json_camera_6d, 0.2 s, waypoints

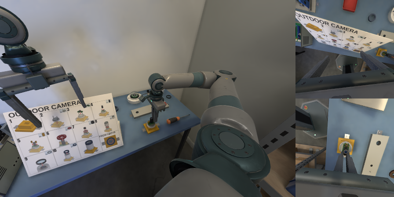R 43 130 623, 0 80 60, -41 -55 73, 11. L -313 52 364, 0 80 60, 72 -42 56, 128. Base. Camera 550, 0 -80 -60
{"right": {"position": [0.043, 0.130, 0.623], "rotation": [-0.913, 0.245, -0.327, -0.408, -0.546, 0.731], "gripper": 0.011}, "left": {"position": [-0.313, 0.052, 0.364], "rotation": [-0.697, -0.429, 0.574, 0.717, -0.416, 0.559], "gripper": 0.128}, "base": [0.000, 0.000, 0.000]}

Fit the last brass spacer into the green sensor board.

{"right": {"position": [0.043, 0.131, 0.622], "rotation": [-0.913, 0.244, -0.327, -0.409, -0.545, 0.732], "gripper": 0.021}, "left": {"position": [-0.314, 0.052, 0.364], "rotation": [-0.697, -0.429, 0.574, 0.717, -0.417, 0.559], "gripper": 0.128}, "base": [0.000, 0.000, 0.000]}
